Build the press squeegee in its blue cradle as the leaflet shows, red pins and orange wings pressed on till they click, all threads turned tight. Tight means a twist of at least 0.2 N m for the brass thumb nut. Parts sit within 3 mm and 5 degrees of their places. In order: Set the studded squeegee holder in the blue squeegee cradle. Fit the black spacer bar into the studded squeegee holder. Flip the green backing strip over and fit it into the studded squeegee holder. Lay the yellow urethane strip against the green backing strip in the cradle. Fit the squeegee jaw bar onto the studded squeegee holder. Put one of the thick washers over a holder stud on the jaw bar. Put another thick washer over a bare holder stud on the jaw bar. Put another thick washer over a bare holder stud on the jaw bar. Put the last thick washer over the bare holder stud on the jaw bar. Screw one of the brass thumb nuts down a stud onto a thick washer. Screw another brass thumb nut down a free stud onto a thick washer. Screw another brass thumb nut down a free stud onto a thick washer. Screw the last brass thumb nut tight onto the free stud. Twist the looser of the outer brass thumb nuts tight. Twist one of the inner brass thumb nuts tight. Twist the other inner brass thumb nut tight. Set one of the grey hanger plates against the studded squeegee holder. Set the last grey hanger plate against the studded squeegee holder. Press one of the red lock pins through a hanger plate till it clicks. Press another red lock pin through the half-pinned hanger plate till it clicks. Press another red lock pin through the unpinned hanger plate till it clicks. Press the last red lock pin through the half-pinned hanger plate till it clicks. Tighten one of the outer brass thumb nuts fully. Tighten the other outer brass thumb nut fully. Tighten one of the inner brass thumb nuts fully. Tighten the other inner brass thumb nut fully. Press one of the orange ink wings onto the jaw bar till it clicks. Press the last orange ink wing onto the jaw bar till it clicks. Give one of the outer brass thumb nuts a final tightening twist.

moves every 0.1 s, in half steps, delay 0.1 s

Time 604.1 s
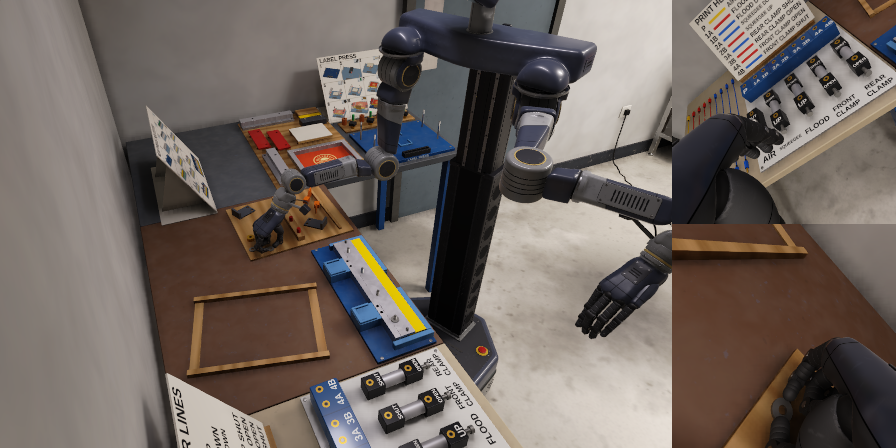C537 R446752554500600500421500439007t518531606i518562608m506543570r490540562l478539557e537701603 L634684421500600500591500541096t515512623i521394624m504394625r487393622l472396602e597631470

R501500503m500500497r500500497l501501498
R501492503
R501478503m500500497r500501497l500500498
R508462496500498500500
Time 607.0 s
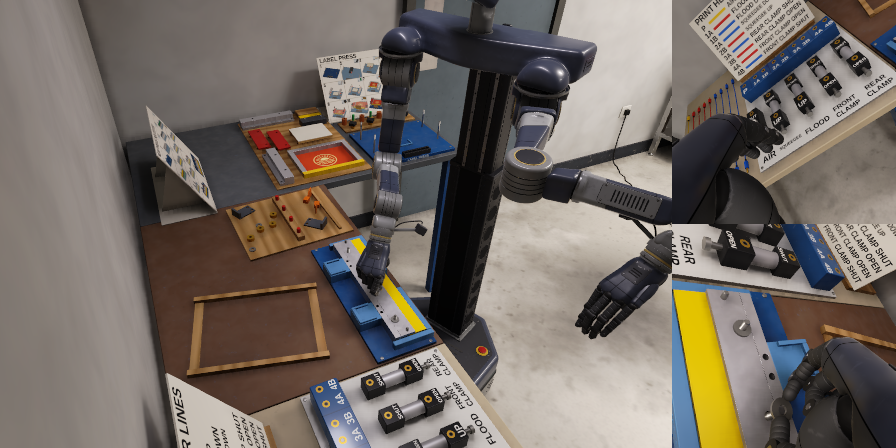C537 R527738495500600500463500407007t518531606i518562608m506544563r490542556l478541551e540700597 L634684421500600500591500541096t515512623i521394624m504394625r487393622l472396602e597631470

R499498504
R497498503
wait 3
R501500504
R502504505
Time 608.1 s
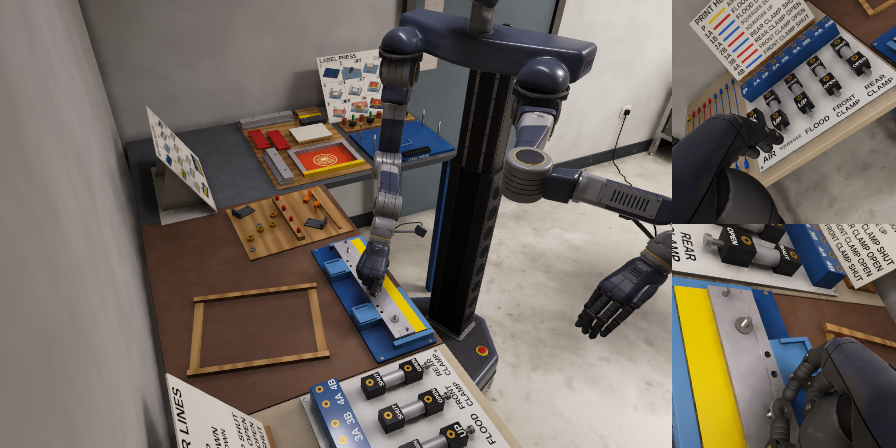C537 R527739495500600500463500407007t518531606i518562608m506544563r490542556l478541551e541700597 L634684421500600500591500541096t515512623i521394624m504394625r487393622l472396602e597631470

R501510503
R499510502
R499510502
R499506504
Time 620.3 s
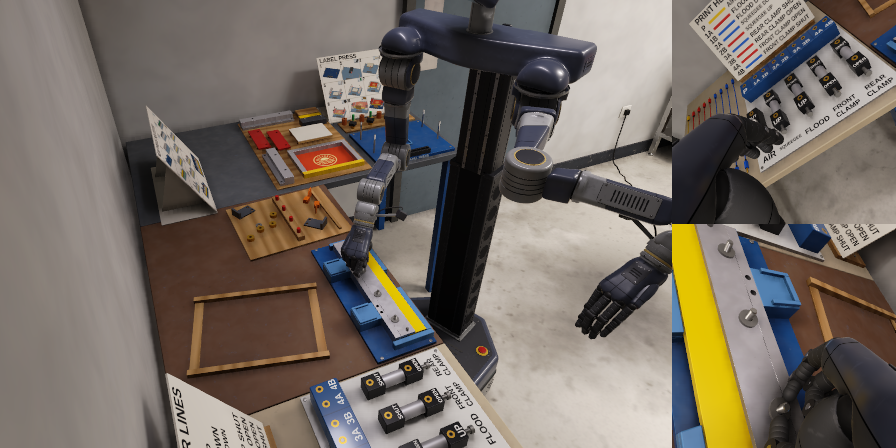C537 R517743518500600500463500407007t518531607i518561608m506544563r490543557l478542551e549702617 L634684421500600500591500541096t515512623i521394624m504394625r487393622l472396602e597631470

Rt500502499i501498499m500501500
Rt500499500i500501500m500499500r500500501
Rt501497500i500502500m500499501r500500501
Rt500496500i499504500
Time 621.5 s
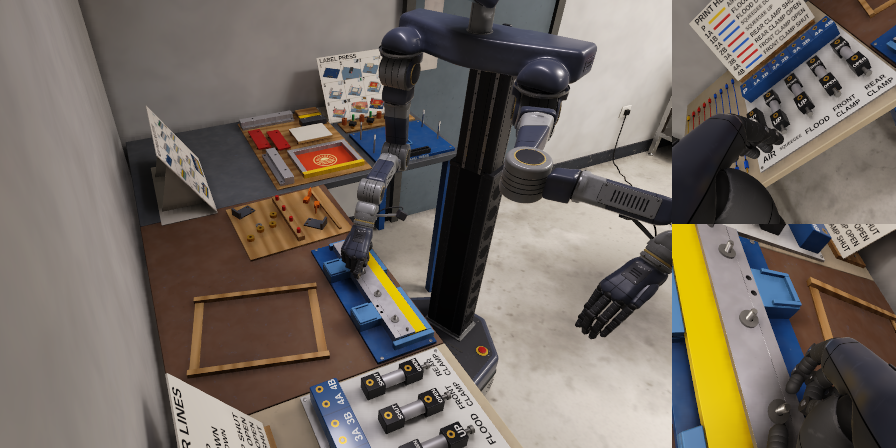C537 R517743518500600500463500407018t517524606i517570608m506544574r490540566l478539559e549702617 L634684421500600500591500541096t515512623i521394624m504394625r487393622l472396602e597631470

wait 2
R499480504
R494462506
R476454521
R456458540
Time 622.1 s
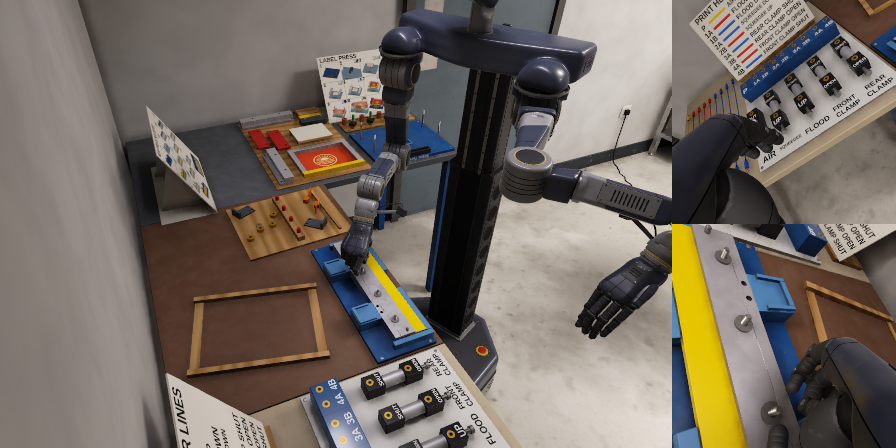C537 R517739519500600500463500407017t517524606i517570608m506543574r490540566l478539560e549702616 L634684421500600500591500541096t515512623i521394624m504394625r487393622l472396602e597631470

R433466557
R416472570
R409480576
R407486577
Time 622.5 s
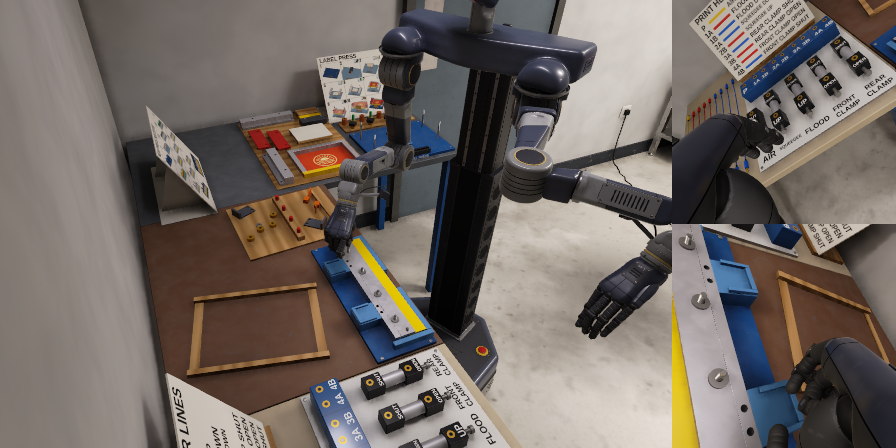C537 R503731530500600500463500407017t517524606i517570608m506543574r490540566l478539560e551702617 L634684421500600500591500541096t515512623i521394624m504394625r487393622l472396602e597631470

R404492578
R404496578
R407498577
R407500577
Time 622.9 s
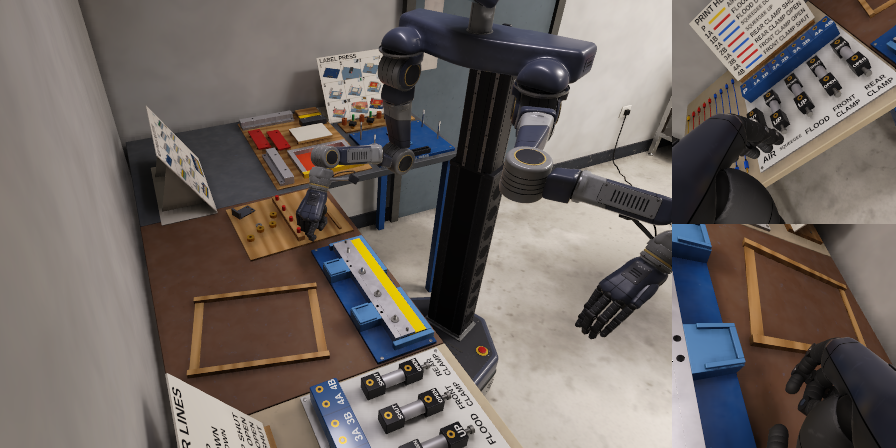C537 R482729546500600500463500407017t517524606i517570608m506543574r490540566l478539560e550702612 L634684421500600500591500541096t515512623i521394624m504394625r487393622l472396602e597631470

R406504579
R406508579
R407510577
R407514577
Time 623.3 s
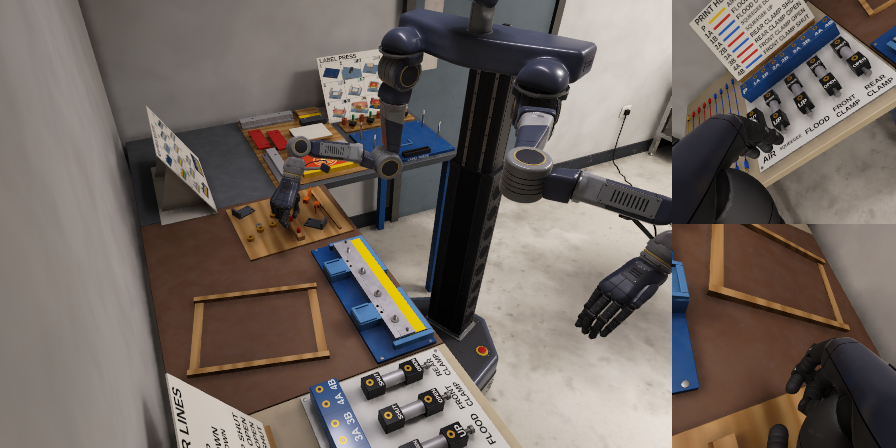C537 R464730561500600500463500407017t517524606i517570608m506543574r490540566l478539560e539701605 L634684421500600500591500541096t515512623i521394624m504394625r487393622l472396602e597631470

R409520576
R412526573
R427534563
R445540548
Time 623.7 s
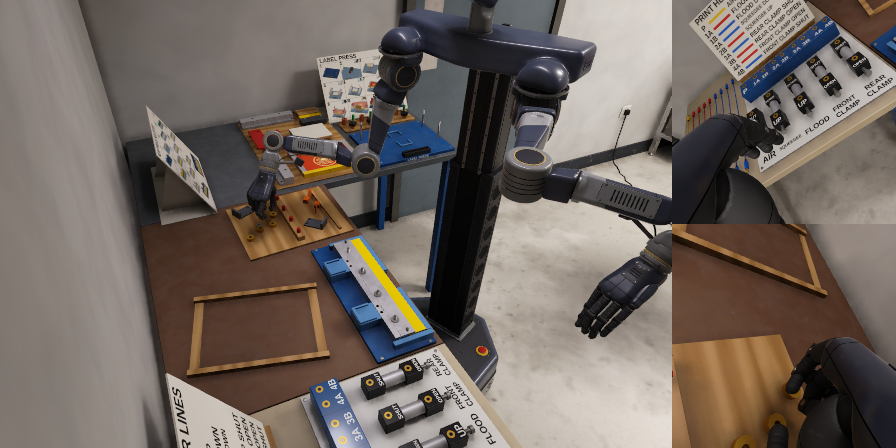C537 R441734579501600500463500407017t517524606i517570608m506543574r490540566l478539560e522697602 L634684421500600500591500541096t515512623i521394624m504394625r487393622l472396602e597631470

R469542527
R490536511
R501520503
R504506501
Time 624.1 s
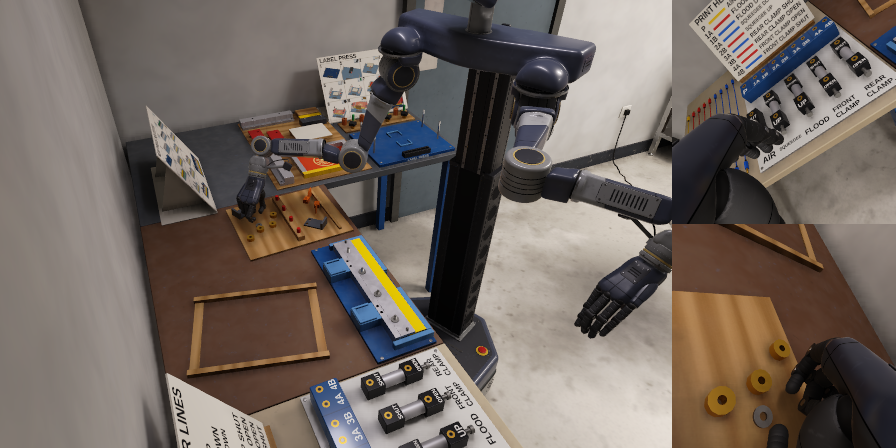C537 R433743586501600500463500407017t517524606i517570608m506543574r490540566l478539560e514694604 L633684422500600500591500541096t515512623i521394624m504394625r487393622l472396602e597631470

hold
hold
R500512500
R500524500
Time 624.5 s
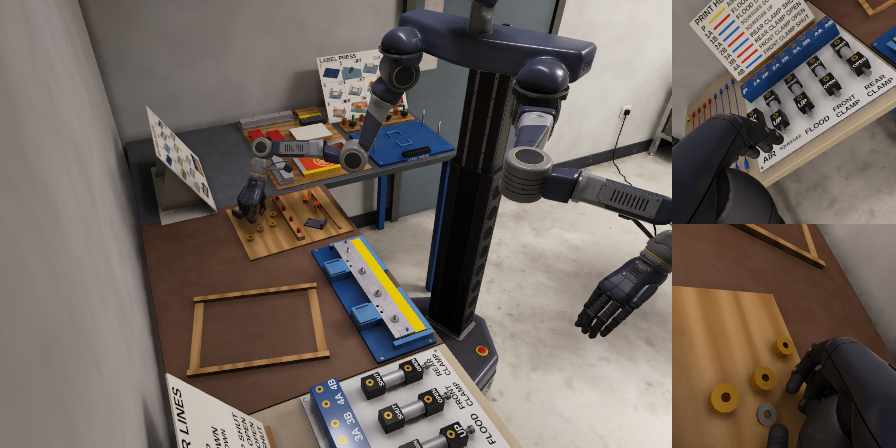C537 R433744586500600500463500407017t517524606i517570608m506543574r490540566l478539560e515694604 L634684422500600500591500542096t515512623i521394624m504394625r487393622l472396602e597631470

R502526501
R502522501
R502520501
R502516501
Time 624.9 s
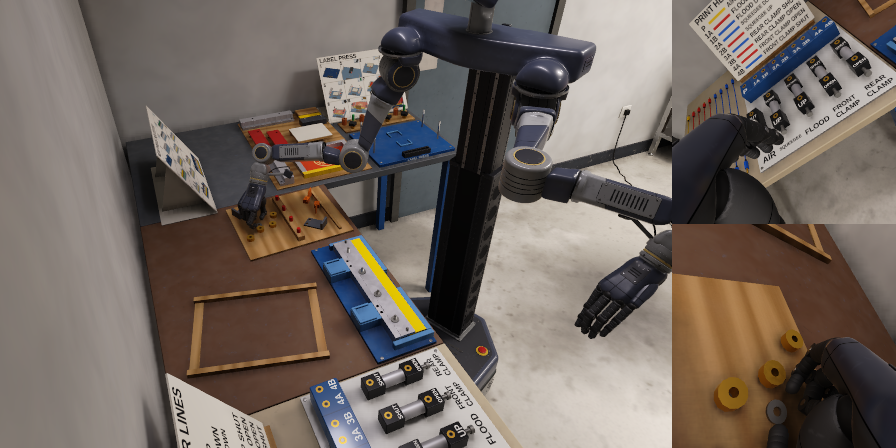C537 R433750586500600500463500407017t517524606i517570608m506543574r490540566l478539560e515694604 L634684422500600500591500541096t515512623i521394624m504394625r487393622l472396602e597631470

R499508502
hold
R501502503
Rt500504500i500496500
Rt500505500i500495500
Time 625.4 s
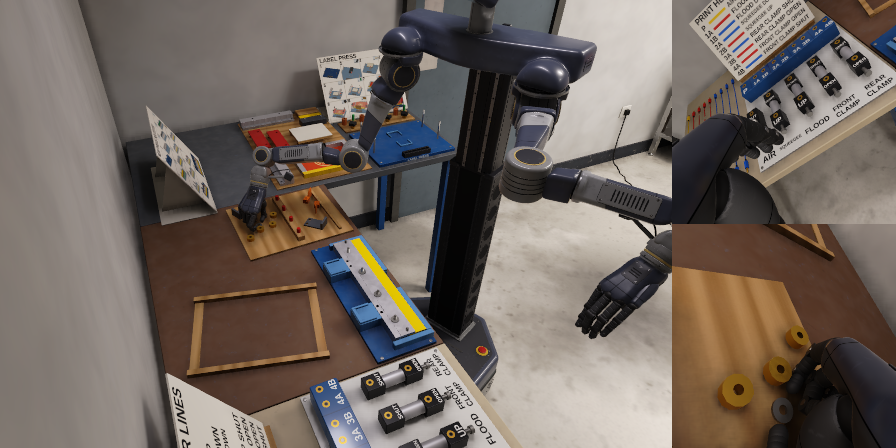C537 R433752585500600500463500407017t517524606i517570607m506543574r490540566l478539560e514694604 L634684421500600500591500542096t515512623i521394624m504394625r487393622l472396602e597631470

hold
Ri501495500
hold
Rt501502500i501496501
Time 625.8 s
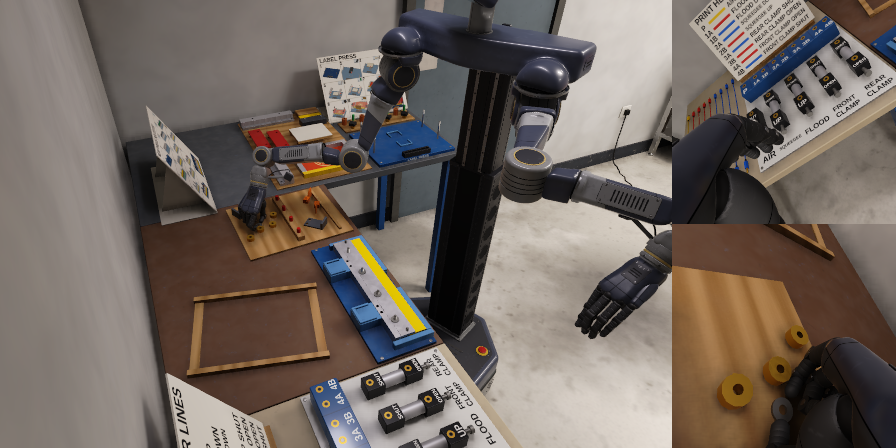C537 R433752586500600500463500407011t517529606i518565607m506543574r490540566l478539560e514694604 L634684421500600500591500541096t515512623i521394624m504394625r487393622l472396602e597631470

Ri500496501
Rt500503500i500495500
R501502503502500501500t500499500i500499500
Rt500501499i500498499r500500499l501500499
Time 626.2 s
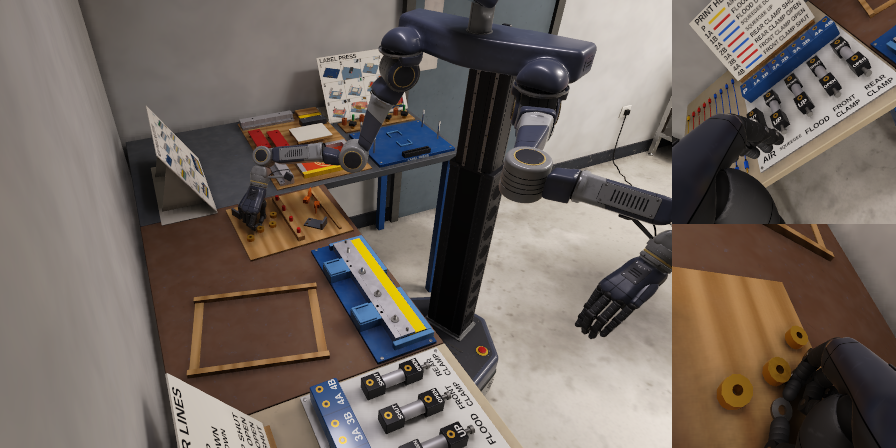C537 R433752585500600500463500407008t518530607i518562608m506543574r490540566l478539560e514694604 L634684421500600500591500541096t515512623i521394624m504394625r487393622l472396602e597631470

R503504503t500503498i501496498m500500497r500500497l501500497
hold
Rt500504498i501495498m500500497r500500497
Rt500504498i501494498m500500497r500500497l500500498
